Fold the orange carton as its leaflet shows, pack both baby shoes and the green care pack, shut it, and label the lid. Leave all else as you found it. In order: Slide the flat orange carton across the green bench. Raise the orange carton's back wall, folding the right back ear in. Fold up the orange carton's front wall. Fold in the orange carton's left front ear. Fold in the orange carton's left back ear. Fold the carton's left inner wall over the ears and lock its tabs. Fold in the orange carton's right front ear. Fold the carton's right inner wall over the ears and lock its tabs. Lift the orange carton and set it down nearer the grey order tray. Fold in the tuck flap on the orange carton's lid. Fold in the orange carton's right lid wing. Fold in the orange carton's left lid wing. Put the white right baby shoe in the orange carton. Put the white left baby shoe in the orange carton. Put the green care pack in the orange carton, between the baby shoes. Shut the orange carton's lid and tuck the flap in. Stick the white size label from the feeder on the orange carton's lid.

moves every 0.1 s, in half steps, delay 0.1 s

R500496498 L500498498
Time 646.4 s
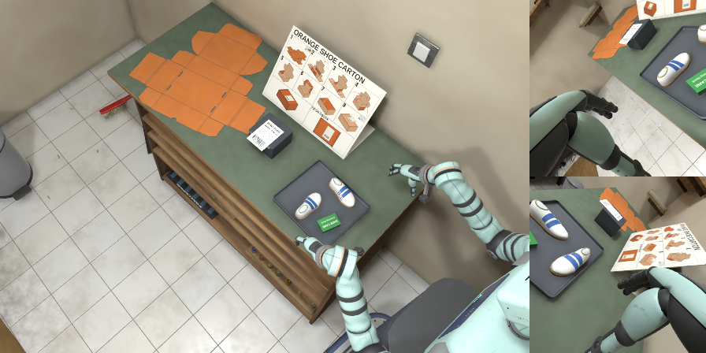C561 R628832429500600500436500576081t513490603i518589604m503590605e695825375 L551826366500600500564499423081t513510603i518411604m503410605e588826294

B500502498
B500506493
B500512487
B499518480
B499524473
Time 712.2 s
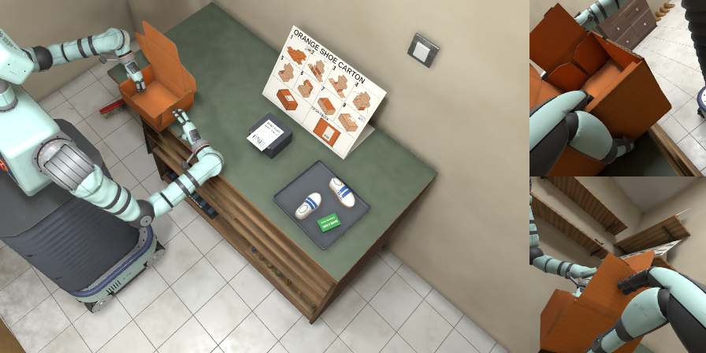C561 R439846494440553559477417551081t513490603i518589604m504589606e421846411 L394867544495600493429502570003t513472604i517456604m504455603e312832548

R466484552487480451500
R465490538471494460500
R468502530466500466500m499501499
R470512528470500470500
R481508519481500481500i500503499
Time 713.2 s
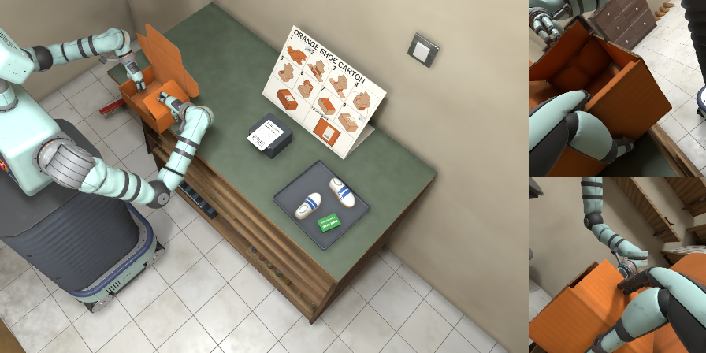C561 R430846506465587535438450561081t513489603i518588605m503590605e429841418 L394867544495600493429502570004t513472604i517456604m504455603e312832548

R481530521474500474500t500512502i500489501m500488501
R483536519474500474500t500513501i500489500m500487500
R489538511478500476500t500510500m500488500
R495538510480500477500i500491499m500488500
R497536510479500479500t500503499i500501500m500501500
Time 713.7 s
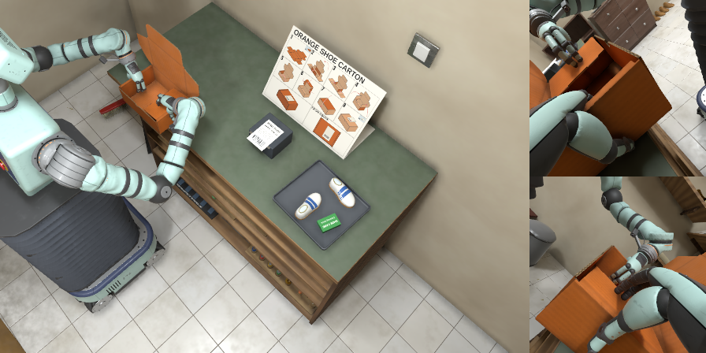C561 R427855510483597516431477568060t513504607i518576605m503576605e431838423 L394867544495600493429501570004t513472604i517456604m504455603e312832548

R502532506477500480500t500501498m500503500
R504526502479500485500t500507499
R502516500485500491500t500510500
R502508498490500497500t499506500i500499500
Rt500503500i500495500m500497500
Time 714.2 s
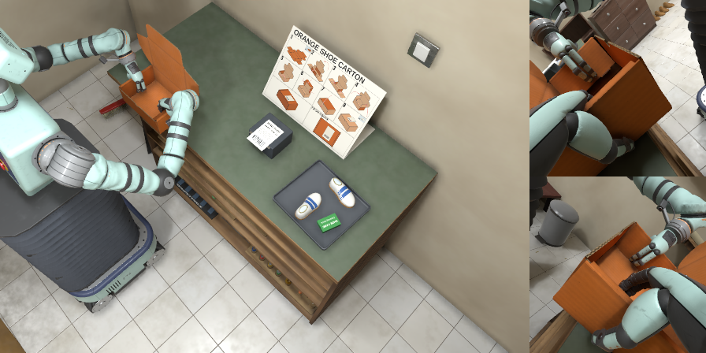C561 R428863510496600499429498570053t513512605i518578605m503578605e433835427 L394867544495600493429501570004t513472604i517456604m504455603e312832548

hold
Rt500503499i500493500m500494500
Rt500503499i500493500
Rt500503499i500493500m500495500
R500500502496500498500t500503500i500494500m500495500
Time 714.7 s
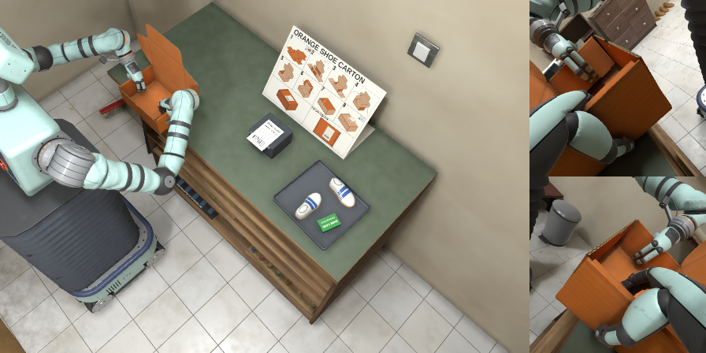C561 R428863510496600498429498570045t513516604i518573605m503574605e433835427 L394867544495600493429501570004t513472604i517456604m504455603e312832548

R499502508486500495500t500503500i500494500m500495500
R501502510482500495500t500504500
R502500506488500497500t500507499i500495500m500497500
R502500500t500509499i499495500m500497500
R502498496t500509499
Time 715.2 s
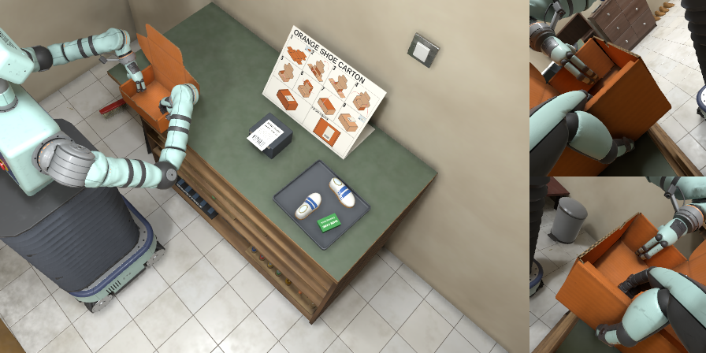C561 R429864511499599489429507570039t513517604i518568605m503569605e435832432 L394867544495600493429501570004t513472604i517456604m504455603e312832548

R502498496t500510499i500495500m500496500
R504498496t501510498i500494499m500495499
R504498496t501511498i500492499m500495499
R502498496t501511497i500491499m500494499
R502498496t501511497i500492499m500495499
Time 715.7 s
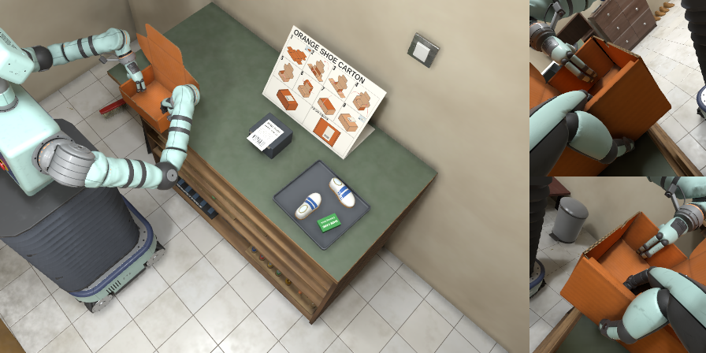C561 R430864509499599489429507570027t513524603i518563605m503565605e436832430 L394867544495600493429502570004t513472604i517456604m504455603e312832548

R502498496t501511497i500492498m500495499
R504498496t501512497i500491498m500495499
R506500496i499489498m500494499
R506500494t501512496i499488498m501493499
R507498492t501512496i499487497m501492498
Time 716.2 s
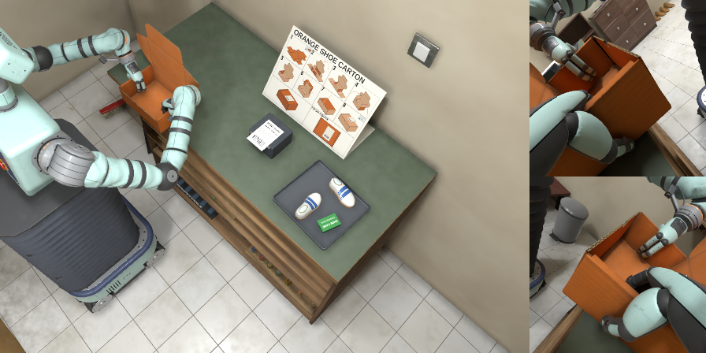C561 R431864509499599489429507570023t513528603i518563605m503564605e436832430 L394867544495600493429502570003t513472604i517456604m504455603e312832548

Rt501513496i500485497m500491498
R506500494t501513495i500484496m500490497
R509500493500500500500t501513495i500483496m500489497
R513500489504500504500t501514495
R515500487509502509500t501513495i499483496
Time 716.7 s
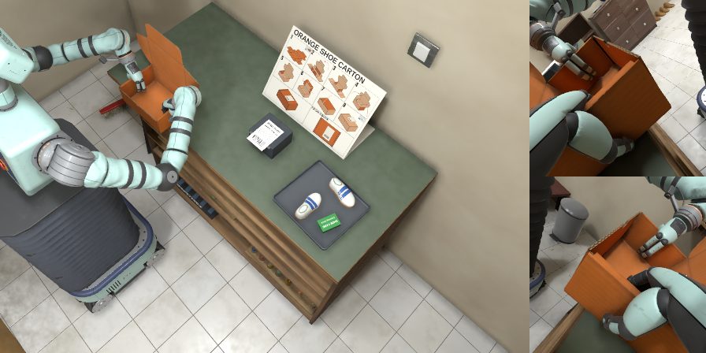C561 R431863508498599490428506570018t513531602i518561605m503562605e436832428 L394867544495600493429502570003t513472604i517456605m504455603e312832548

R513500487513502513500i499483495m500490497
R511500489511502511500t501512495i499480494m500488497e489516485
R506498494508500507500t501511496i499482494m500491498
R504498496502500502500t501510496i499482494m501492498
Rm501492498
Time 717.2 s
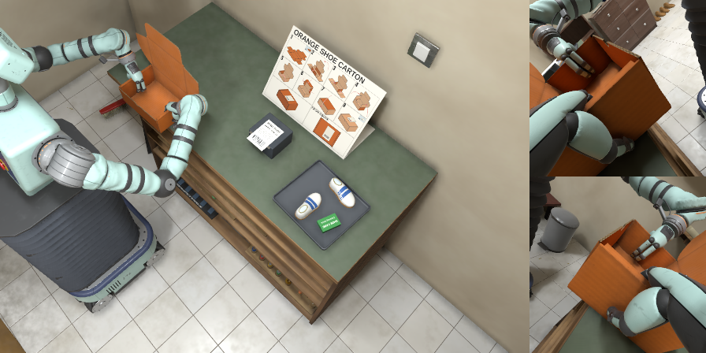C561 R433864507489599499429493570004t514539600i518555604m503556604e434835425 L394867544495600493429502570003t513472604i517456605m504455603e312832548

hold
R504502496498500498500t501507497i500486495
R506510496496500496500t500504498i500488496m500494498
R506518496494500494500t500503499
R504522494t499501500
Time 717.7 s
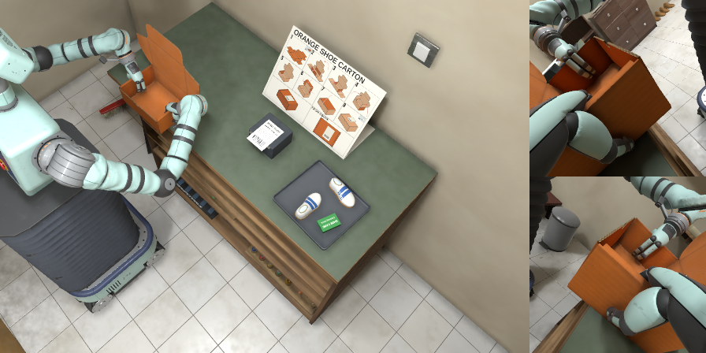C561 R433865507491600497429496570004t514539600i518555605m504556604e434835426 L394867544495600493429502570003t513471604i517456605m504455603e312832548

R506528494t499500500m500495498
R506530494t501505498i499492498m500496499
R507532492t501505498
Rm500497500
Rt501504498
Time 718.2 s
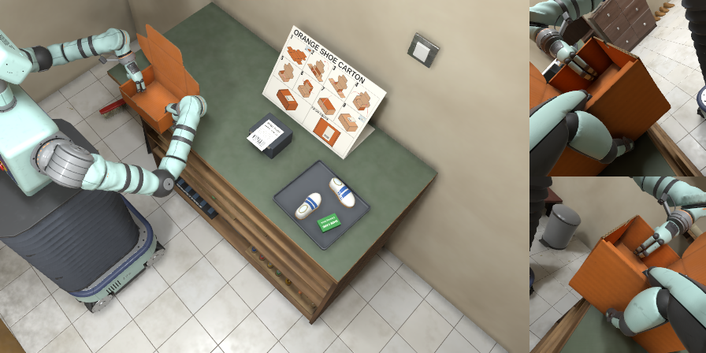C561 R433866507492600498429496570005t513537601i518555604m504556604e434835426 L394867544495600493429502570003t512471604i517456605m504455603e312832548

L498516502
Ri500493498
R506524494t501509496i500489497m500495498 L498510502
R504506498498500500500t502512494i499487496m500494498 L500500500t503475489i499517492
R501490508500500500500t502514493i499485495m500492497 L497488508
R494476530 L492474530e497488510
R482466559500502500500t502515493 L482464561500502498500t503477490i499519491m500505497
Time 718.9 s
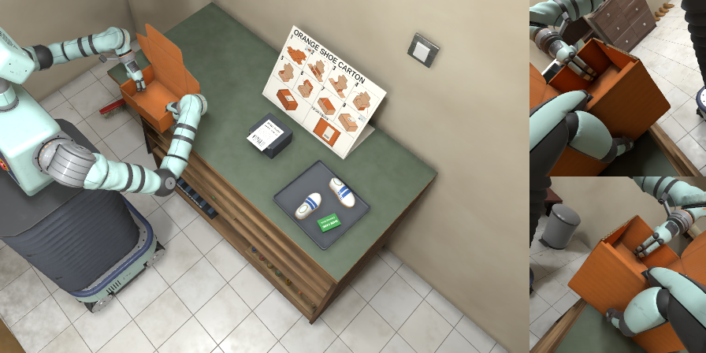C561 R433864510491600498429495570004t513537601i518553604m504555604e435834428 L394865547495600493429501570004t513470604i517454605m504454604e312831550

R467466594t502516492i499486495m500493498 L469466598
R465474598500504498500 L469476602500502500500
R480486557 L482486559500502500500
L495494516
R500498496
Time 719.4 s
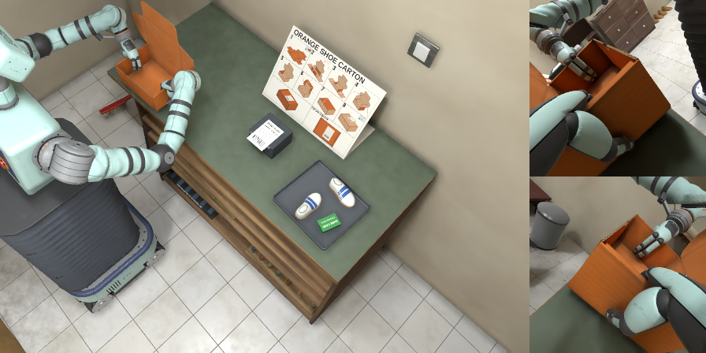C561 R427859528492600498431496572004t513537601i517554604m504555605e432828444 L389860566496600492430503571004t513471604i518455606m504454604e312823555

hold
B501498500
B503490500
B506478501
B509466501
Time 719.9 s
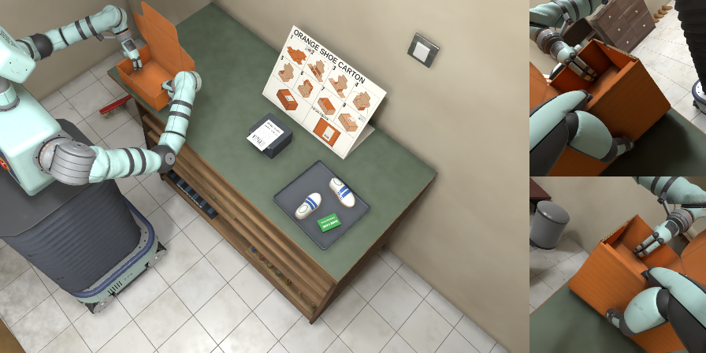C561 R430859526492600498430496572004t513537601i517553604m504555605e436828442 L392860564496600492430503571004t513471604i518455605m504454604e316823553

B512456501
B515447501
B516442501
B517441501
B517442501
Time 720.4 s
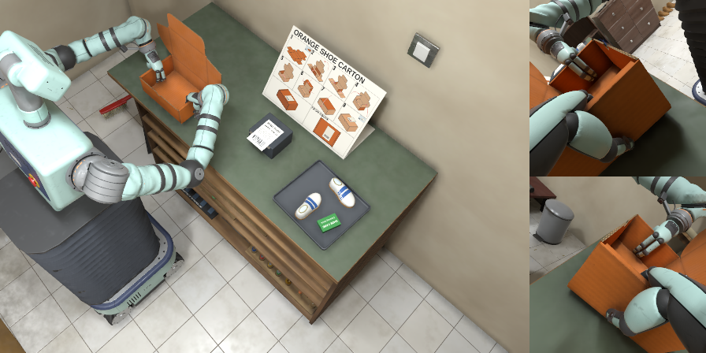C561 R457859512491600498430495572004t513537601i517553604m504555605e462829428 L419860549495600493430502571004t513471604i518455605m504454604e341823539

Lt502478490 B515446501
B513453501
B510463501
B507474501
B504487500
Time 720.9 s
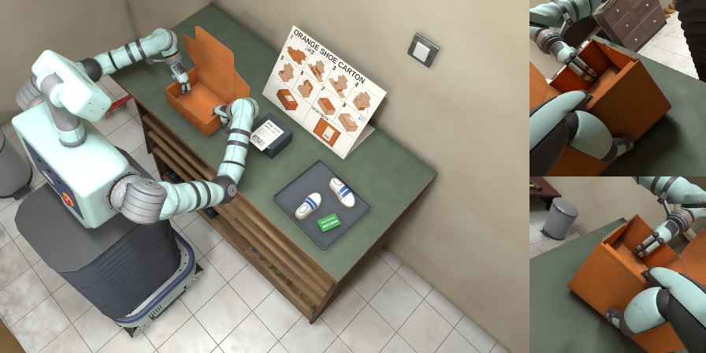C561 R479860500491600498430495571004t513537601i517553604m504555605e483829417 L440860537495600493429502571004t513471604i518455605m504454604e362823527

hold
hold
hold
hold
hold
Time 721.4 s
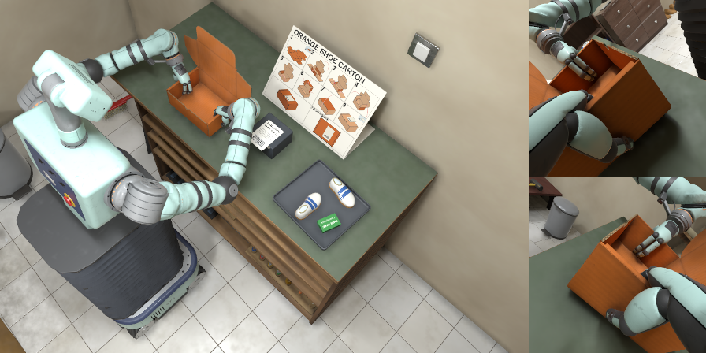C561 R478859501492600498430496571004t513537601i517553604m504555605e484829417 L440860537496600492429502571004t513471604i518455605m504454604e363823527

hold
hold
hold
R481502509 L481504511
R467510518 L468512522
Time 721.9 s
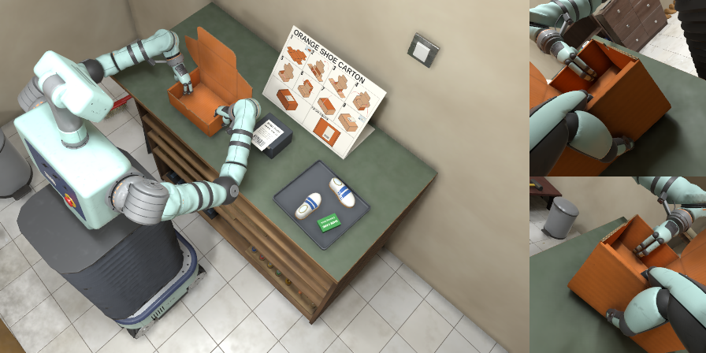C561 R477860501492600498430495571004t513537601i517553604m504555605e483829417 L439861538496600493429502571004t513471604i518455605m504454604e362823527

R466520522 L468520524
R475526518 L475524520502502500500
R485522509 L485522511
R496516500t503518491i500485495m500492497 L496516502
R500508496 L500506498
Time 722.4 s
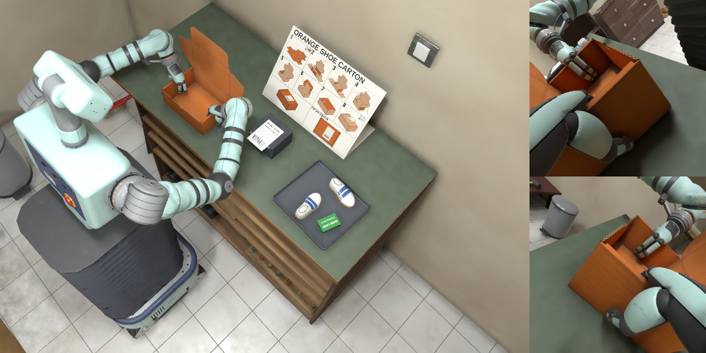C561 R471866506492600498430495571004t513537601i517553604m504554605e479830421 L433867543496600493430502571004t513471604i518455605m504454603e360825526

L500502496
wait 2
R500500496t501509496i500493498m500496499 L500500498t500488496i499510496m500502499
R500498496t500501500i500501500m500500501 L500496498t500499500i500500501m500500501
R502496496t500499500m500501500 L500494498t500501500i500499500m500499500
R500494496t500499500i500501500m500502500 L500494498t500501500i500499500m500498500
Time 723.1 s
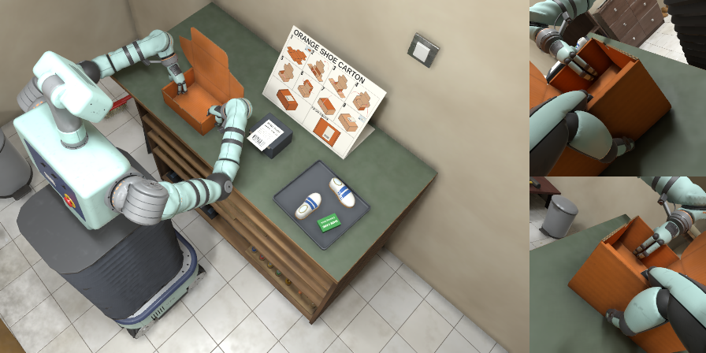C561 R472866505492600498430495571006t513536602i518555605m503555606e479830421 L433867543495600493430502571006t513472604i518454607m504453604e360825526

R500494496t500498500i500501500m500502499 L500492496t500502499i500497499m500498499
R500492498t500497500i500502500m500502499 L498490496t500502500i500497499m500497500
R500488498t500486502i500509500m500508500 L498488498t500508500i500487499m500491501
R498480498t500479502i499517499m500513500 L498480498t500513500i500480497m500486501
R494444498t500476502i499516500m500515500 L496440498t500517500i499480498m500484501
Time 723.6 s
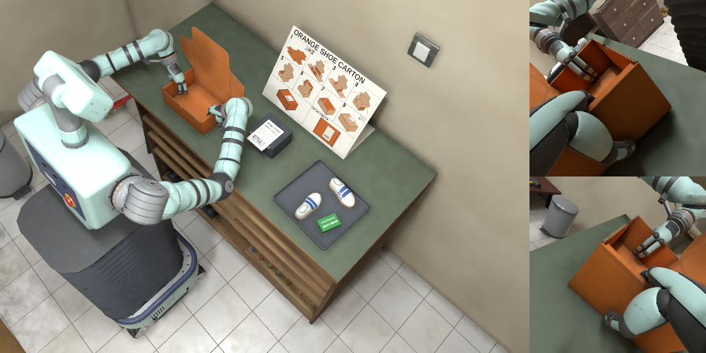C561 R472864505492600498430496571020t513529603i518561605m503561605e480829421 L433865543495600493430502571018t513478604i518447606m504447604e359824527

R492408499i500509500m500509500 L494400500t500514501i500485500m500485501
R494394498502502502500t500490500i500501500m500503500 L492390497500496500500t500508500i500492501m499489500
R496394498503506508500 L494400496500490500500
R511410493509514521500i500499500 L505432490500474500500t500501500
R523430488516524535500e508514472 L515466485500458500500m500499500
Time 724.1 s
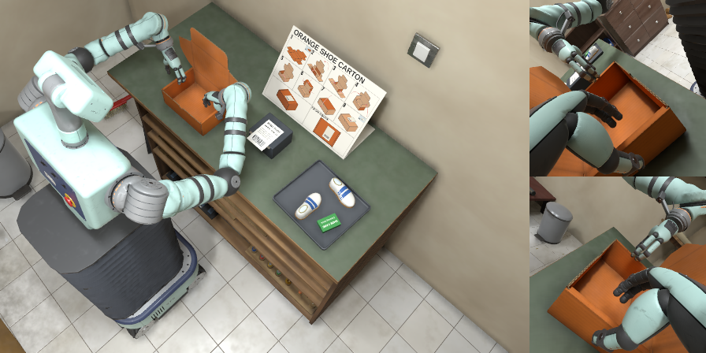C561 R470842506490599500432493573052t513508604i518572605m503572605e486822422 L432843543496600494427501569052t513493604i518428605m503429605e355814533

R531448486521532544500t500499500 L521488483502448500500e485520491
R533458484523534546500 L525498482504442500500
R533462482523534546500 L525502480504442498500
R531464482523534546500 L523504480506442498500
R531464484523534546500 L521504481506442498500
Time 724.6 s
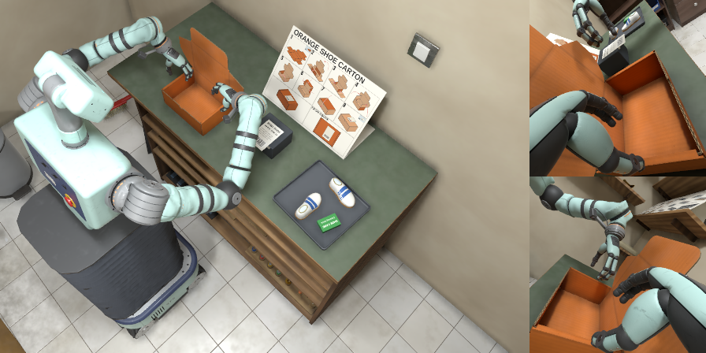C561 R478826503455585528468455583052t513507604i518572605m503572605e485832409 L439840539498600496402499521053t513494605i518428605m503428605e349818531

R529464486523534546500 L521506481504442498500e509520489
R529466486525536546500 L523514482504442498500e519526483
R529466486525536546500 L521524481504446500500
R527466486523534546500 L515550487504464500500
R527468490523534546500e457530483 L507580492502482498500
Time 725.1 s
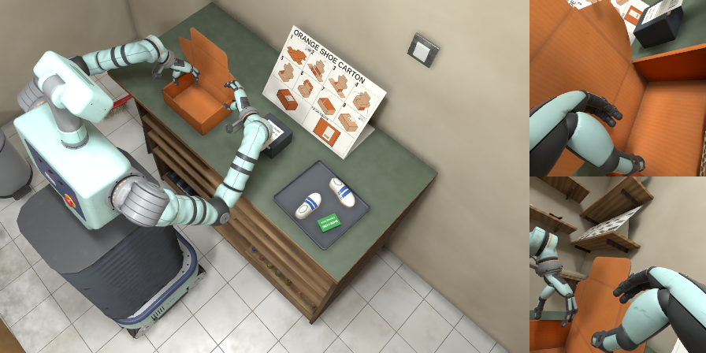C561 R485815500440552561518434573052t513507604i518572605m503572605e473843402 L445845535500600499405499469053t513494605i518428605m503428605e352825527

R524472506519528537500e475518490 L500596496
R520478527514522527500e493502508 L498596498502498500500
R518484561509512517500e516480531 L498576500
R514490587504506506500e530462552 L498548500
R502494586e526462556 L498524500
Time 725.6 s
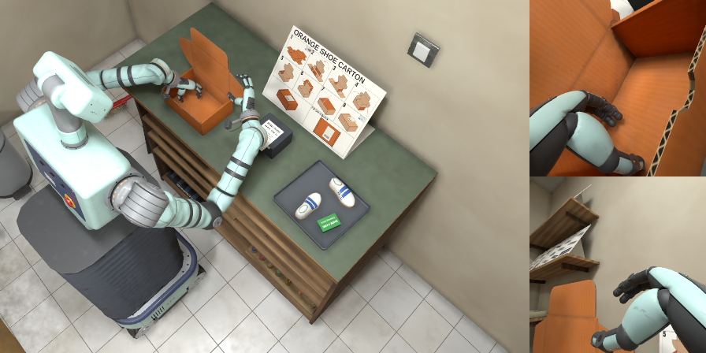C561 R492808510442527577548434559053t513507604i518572605m503572605e474841407 L446868534500600500407500464053t513494605i518428605m503428605e351833520

R485498577e517468549 L496516498
R461500575e513472539 L496516498
R443500570e506478534 Lt500498500m500500501
R459502543e498488524
Lt501498500
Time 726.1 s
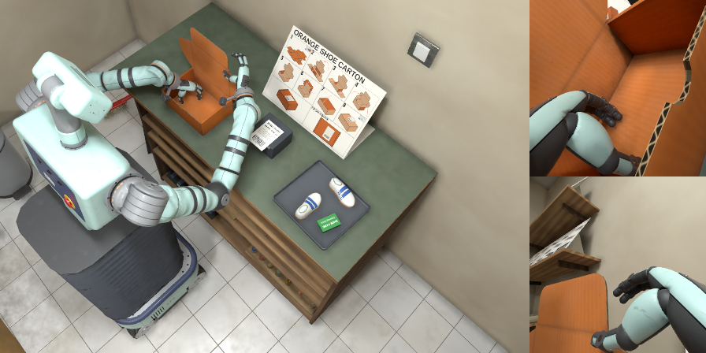C561 R483808530443526578548434558053t513507604i518572605m503572605e477835417 L446868534500600500407500464054t512495604i518428605m503428605e351833520

hold
Lm501499501
R500498500 Lt501497500
hold
R500498500507496490500 L496518498t501497501
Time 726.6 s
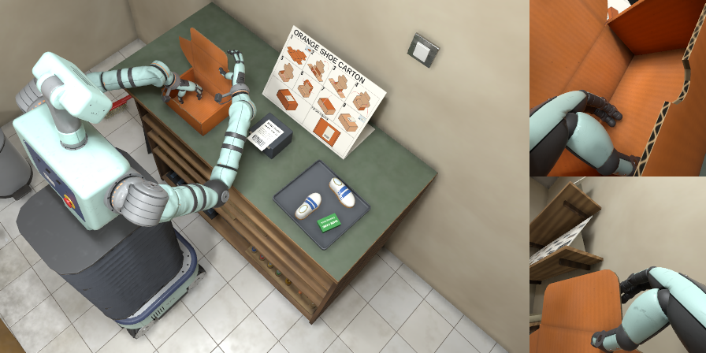C561 R482808530443527578548434558053t513507604i518572605m503572605e477835417 L446868534501600501407501464054t513494604i518428605m504428605e351833520

R500500496518492475500 L496522498
R498500494526488466500 Lt501496501
R498500496529488462500
R498500496531490460500
R496500496529490460500
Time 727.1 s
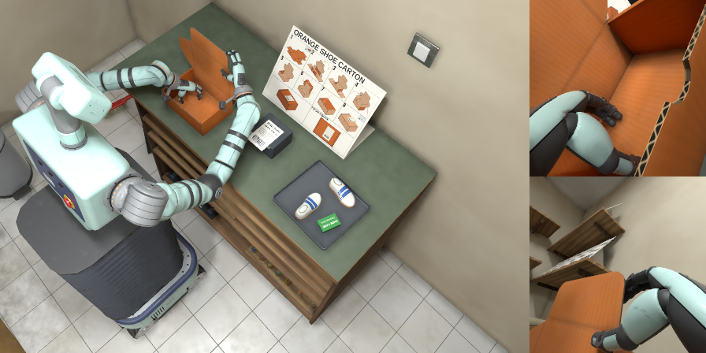C561 R482808529444526579519412543053t513507604i518572605m503572605e471834424 L446868534500600500407500464054t513494604i518428605m504428605e351833520

R492498495527494460500 Li499500501
R488498493527500458500 Lm500499502
R486498493527502458500 L496524498
R486500495525502456500t497500500 Lt501496501
R486502497523502454500t494501500 Li500498500m500500501
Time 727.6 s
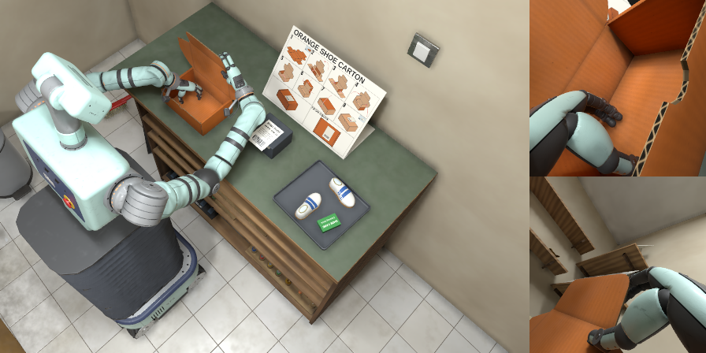C561 R479808526453526585481404519053t519506604i517572605m503572605e469833427 L446868534501600501407501464053t512494605i517428606m503428606e351833520

R484504497521504453500t492500500 Lt501494500i500501500m500502500
R484506497519504451500t490500500 Lt501490499i500503499m501503499
R488508497519504451500t489500500i502499501 Lt502484498i500507499m501505499
R490510495519504451500t488499500e519498487
R492516493519500451500t488498499e523498486 Lt501488500i501506500m500502500
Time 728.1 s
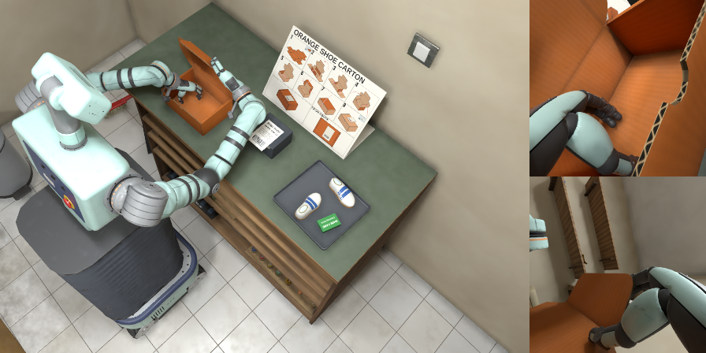C561 R476810525467525591442418502051t515509605i517573606m503572605e471833426 L446868534500600500407500464051t512493604i517427605m504432605e351833520

R495522492521498453500t489497499i502499500e513498493 Lt501491500i501506500m500499500
R496530494523498458500t491495499 Lt501494500i501505500
R498538498520498469500t493493499 Lt501495500i500504500m500497500
R500544500513502489500t495491500 Lt501496500i500503500
R502548504505506508500t498490500 Lt501497501i500502501m500498501
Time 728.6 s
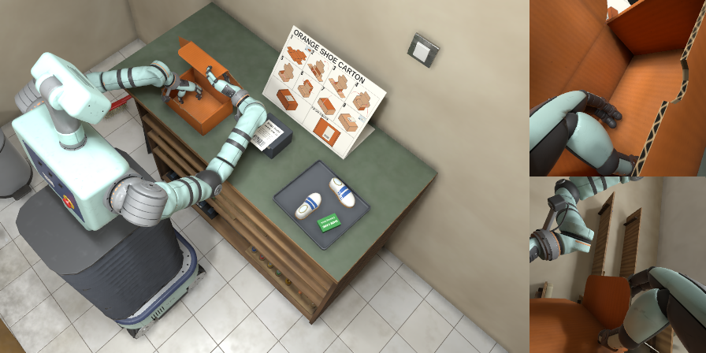C561 R475818523473516595421440488048t507512604i518573606m503572605e470834425 L446868534500600500407500464052t512494604i517427605m504431604e351833520

R503550508502508522500t500489500i501498500 Lm500498501
R503538508498506524500t502491499 Lt501498501
R502522506t503492499 Li501501500
Rt505500500i500498500m500499500
Rt504508501i500495500m500497500
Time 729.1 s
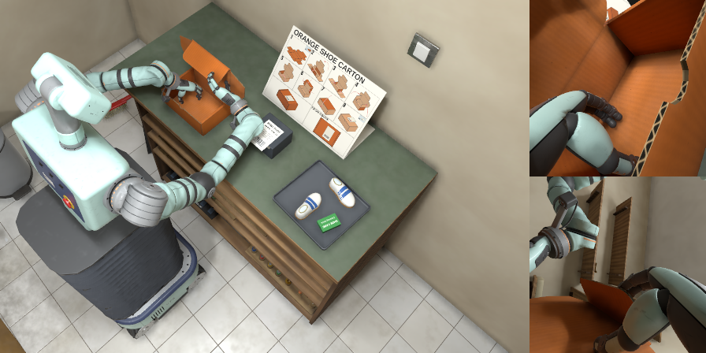C561 R475825524475512596430430490056t510504604i518574605m503572605e466836425 L446868534500600500407500464052t512494604i517428605m504430605e351833520

R502502502t503515500i499491500m500495500
R512496479t502511500i500492500m500497500
R531488434t501500500i500497500m500501500 Lt501499500
R542490417491502507500t500489500i500504500m500507500
R539500435481502517500t500486500i500506500m500508500
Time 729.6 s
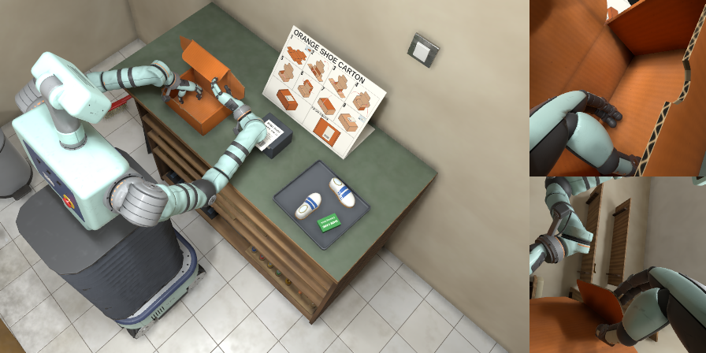C561 R479824515476513596430429492043t513514605i518571606m503569605e467839420 L446868534500600500407500464052t512494604i518428605m504430605e351833520

R535510458468502526500t500490500
R532516476460502533500
R529520482455504537500
R529522484455504537500
R531520484455506537500
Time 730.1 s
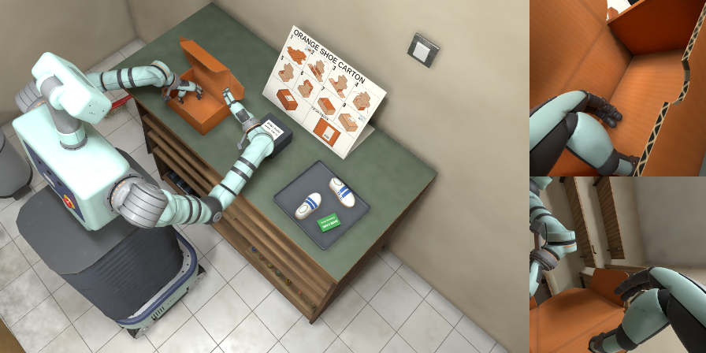C561 R488828505471537588452415521061t513502605i518576606m503576605e472843407 L446868534500600500407501464053t512495604i517428605m504431605e351833520

R531520484455506535500
R531522484455504535500
R531522486453504537500
R533522486453506537500
R533522486455506535500
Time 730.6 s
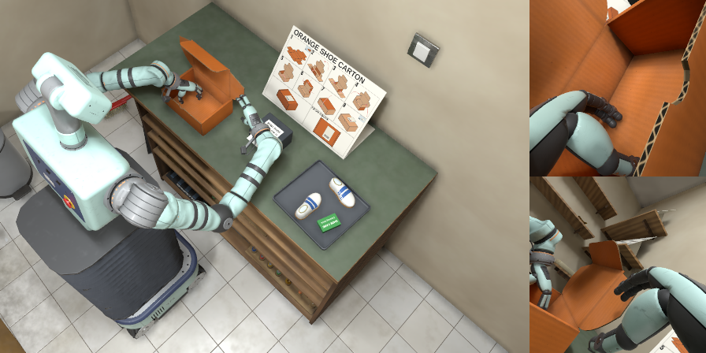C561 R498836499456561566487423562061t513502605i518576606m503576605e483838397 L446868534500600500407501464053t512495604i517428605m504431605e351833520

R532518496460504531500
R535514512470502524500
R532510528481502513500
R525508542492502505500
R499506548
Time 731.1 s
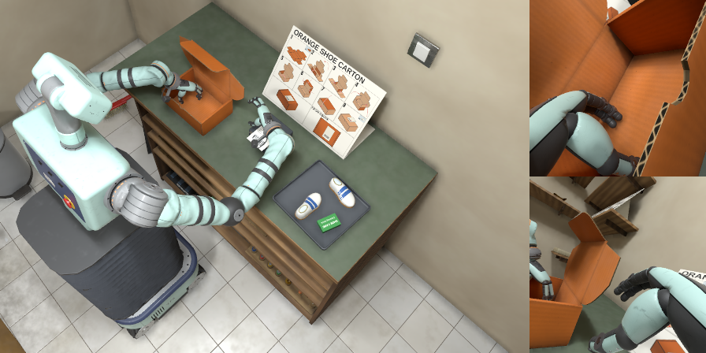C561 R506840503445565552502439579061t513502605i518576606m503576605e490830404 L446868534500600501407501464053t512495604i517428605m504431605e351833520

R460506551
R440508530500502498500
R441508486502504500500e481538455
R445506460506508502500e479546430
R441506458508508503500
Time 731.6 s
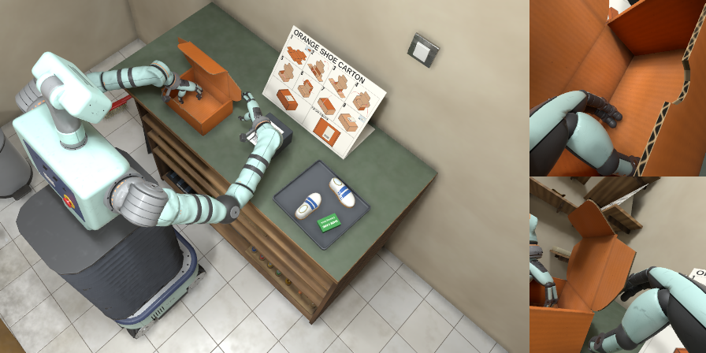C561 R494842506446565554504438578062t513502605i517577605m503576605e486834403 L446868534501600500407501464053t512495604i517428605m504431605e351833520

R438502472508508503500
R435492489510508505500i502499500
R437484510510508503500
R442480528508510503500i502499500
R449482545508510503500i502499500 L496524500
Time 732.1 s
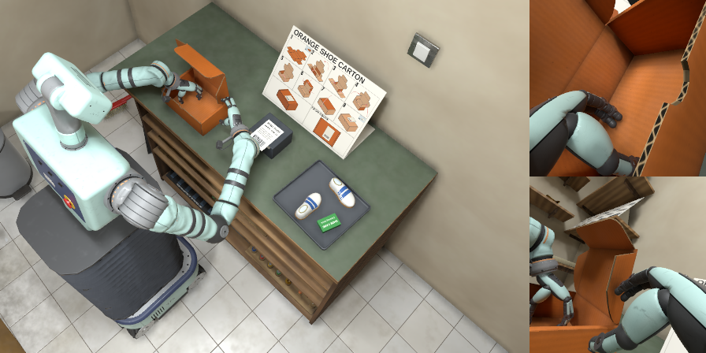C561 R476840504451558565514432572061t513502605i517576605m503576605e476844392 L446868534500600501407501464053t512495604i517428605m504431605e351833520

R460488557508508503500i502500500
R473496566508508503500
R487506569508510501500i501502500
R498514564508510501500i499501500e480496551
R506518555506510500500e493490542
